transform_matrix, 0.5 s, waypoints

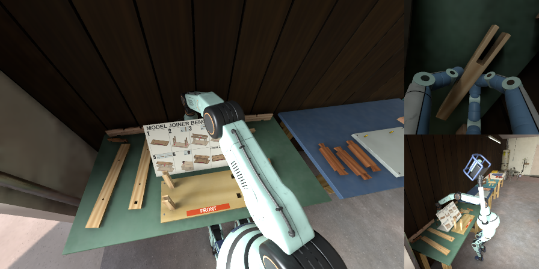R 635 164 17, 1 0 -100, 99 -10 1, 13, tips 0 -22 146, 5 10 141, -6 10 141. Base. Head -10 52. Camera 47 197 709, 61 -11 -79, -17 -99 0
matrix: 0.103 0.995 0.006 0.635 0.995 -0.103 0.004 0.164 0.005 0.006 -1.000 0.017; gripper: 0.013; thumb: 0.000 -0.022 0.146; index: 0.005 0.010 0.141; middle: -0.006 0.010 0.141
base: 0.000 0.000 0.000
head: -0.173 0.906

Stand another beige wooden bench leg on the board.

matrix: 0.068 0.998 0.002 0.594 0.995 -0.068 0.068 0.147 0.068 -0.003 -0.998 0.201; gripper: 0.000; thumb: 0.000 0.007 0.129; index: -0.013 -0.007 0.125; middle: 0.014 -0.008 0.124
